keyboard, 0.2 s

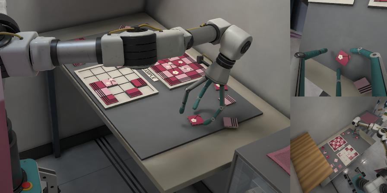R 220 876 1141, -36 93 -11, 88 38 29, 89, tips 0 -51 199, 44 25 199, -44 25 199. Base. Camera 922, 3 58 81, 100 -6 0

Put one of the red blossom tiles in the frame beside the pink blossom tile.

> d1 f1
